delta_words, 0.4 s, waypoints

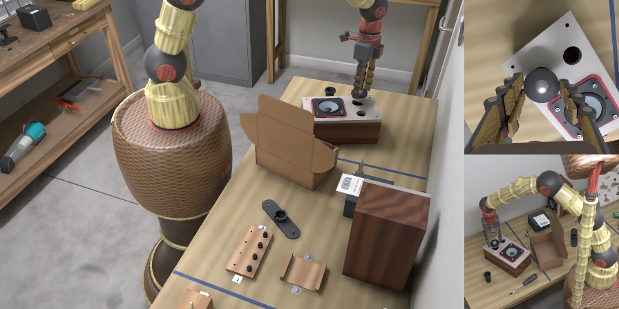R 379 772 1176, -1 100 -1, -60 -1 -80, 52. Base. Camera 935, -5 66 75, 100 7 0

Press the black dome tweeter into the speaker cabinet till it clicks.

R down 14 close 9 B500500500
